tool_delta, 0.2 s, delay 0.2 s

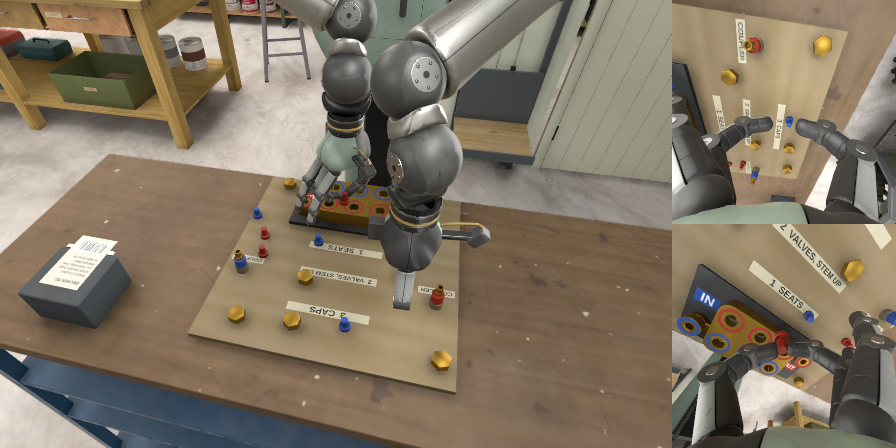R 3 494 560, -4 100 -1, -88 -4 -48, 7, tips 0 -14 128, 23 79 145, 0 10 130, -23 80 145. L 87 480 348, 0 100 4, -18 4 -98, 23, tips 0 21 129, 23 -102 129, 0 -19 131, -23 -102 129. Base. Camera 618, -1 71 70, 100 2 0

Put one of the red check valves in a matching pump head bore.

R485457531501501483493t500503498i500500500m500492496r500500500 L506517518499500500501t500500500i500501501m500500500r500500501 B500500500
